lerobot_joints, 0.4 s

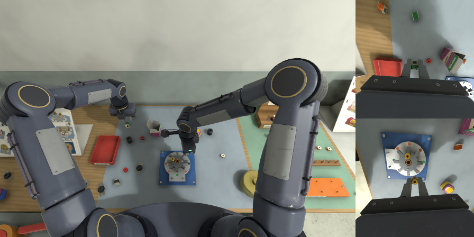R joints -9 49 20 110 -51 45 -31, 400 -36 911, 0 0 -100, 99 15 0, 17. L joints 20 54 24 79 -48 58 23, 561 254 901, -1 1 -100, -1 -100 0, 18. Torso joints 584. Base. Head 0 52. Camera 49 1 1591, 61 0 -79, 0 -100 0
{"right_j1.pos": -9.0, "right_j2.pos": 49.2, "right_j3.pos": 20.0, "right_j4.pos": 109.6, "right_j5.pos": -51.3, "right_j6.pos": 44.7, "right_j7.pos": -31.0, "right_grip.pos": 15, "left_j1.pos": 20.0, "left_j2.pos": 53.9, "left_j3.pos": 23.7, "left_j4.pos": 78.8, "left_j5.pos": -48.0, "left_j6.pos": 58.4, "left_j7.pos": 23.2, "left_grip.pos": 16, "t1.pos": 584.2, "forward.pos": 0.0, "left.pos": 0.0, "turn_left.pos": 0.0, "pan.pos": 0.1, "tilt.pos": 52.0}

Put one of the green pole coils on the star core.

{"right_j1.pos": -3.5, "right_j2.pos": 51.5, "right_j3.pos": 28.8, "right_j4.pos": 111.0, "right_j5.pos": -59.0, "right_j6.pos": 49.2, "right_j7.pos": -67.5, "right_grip.pos": 8, "left_j1.pos": 20.0, "left_j2.pos": 53.9, "left_j3.pos": 23.7, "left_j4.pos": 78.8, "left_j5.pos": -47.9, "left_j6.pos": 58.4, "left_j7.pos": 23.3, "left_grip.pos": 8, "t1.pos": 583.9, "forward.pos": 0.0, "left.pos": 0.0, "turn_left.pos": 0.0, "pan.pos": 0.0, "tilt.pos": 52.0}
